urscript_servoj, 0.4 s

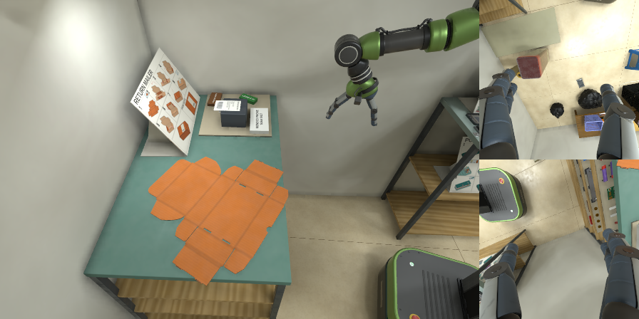R joints -8 60 15 5 -115 8, 668 -131 1069, 0 0 -100, 100 0 0, 126, tips 0 -75 146, 12 74 147, -12 74 147. L joints 54 34 60 -35 -115 -63, 355 695 1045, 0 0 -100, -100 0 0, 126, tips 0 75 145, 12 -74 147, -12 -74 147. Torso joints 834. Base. Camera 760 689 1646, 25 -64 -73, -94 -35 -2
servoj([-0.1335, 1.0389, 0.2704, 0.0933, -2.0014, 0.1418]) # right
rq_move(0) # right
set_thumb([0.000, -0.075, 0.146]) # right
set_index([0.012, 0.074, 0.147]) # right
set_middle([-0.012, 0.074, 0.147]) # right
servoj([0.9423, 0.5924, 1.0413, -0.6109, -2.0109, -1.1021]) # left
rq_move(0) # left
set_thumb([0.000, 0.075, 0.145]) # left
set_index([0.012, -0.074, 0.147]) # left
set_middle([-0.012, -0.074, 0.147]) # left
set_torso([0.834])
set_base([0.000, 0.000, 0.0000])

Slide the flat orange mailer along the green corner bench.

servoj([-0.1339, 1.0395, 0.2690, 0.0934, -2.0012, 0.1424]) # right
servoj([0.9426, 0.5932, 1.0397, -0.6108, -2.0100, -1.1020]) # left
set_base([0.087, 0.000, 0.0764])
